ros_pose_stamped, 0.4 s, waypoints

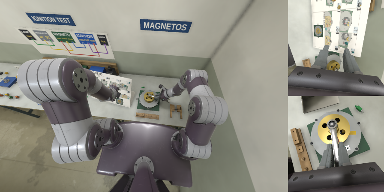R 452 -59 913, 16 58 -80, 97 -24 2, 17. L 354 249 1096, 57 12 -81, 81 -25 53, 40. Base. Camera 8 7 1687, 49 6 -87, 11 -99 0
right_pose: {position: {x: 0.4516, y: -0.0589, z: 0.9131}, orientation: {x: -0.746, y: -0.586, z: -0.254, w: 0.187}}
right_gripper: {position: 0.0167}
left_pose: {position: {x: 0.3537, y: 0.2493, z: 1.0960}, orientation: {x: 0.742, y: 0.597, z: 0.273, w: 0.140}}
left_gripper: {position: 0.0401}
base: {forward: 0.0000, left: 0.0000, turn_left: 0.000}

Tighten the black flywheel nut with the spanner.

right_pose: {position: {x: 0.4386, y: -0.0539, z: 0.9134}, orientation: {x: -0.804, y: -0.504, z: -0.268, w: 0.164}}
right_gripper: {position: 0.0000}
left_pose: {position: {x: 0.3540, y: 0.2496, z: 1.0959}, orientation: {x: 0.742, y: 0.597, z: 0.273, w: 0.140}}
base: {forward: 0.0001, left: 0.0000, turn_left: 0.000}
